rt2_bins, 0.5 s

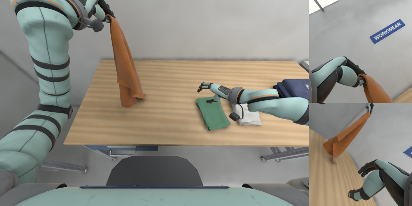R 416 -229 1031, 32 26 -91, 70 58 41, 50, tips 13 8 104, 18 70 105, 3 70 105. L 529 141 1296, 62 -33 -72, -76 -1 -65, 0, tips 13 -31 106, 19 -43 106, 4 -41 106. Base. Head 0 53. Camera 92 -1 1444, 56 0 -83, 0 -100 0

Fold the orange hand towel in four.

0 128 128 165 128 128 128 98 128 128 128 128 128 128 128 128 128 129 128 165 128 128 128 255 128 128 128 128 128 128 128 128 128 128 128 128 128 128
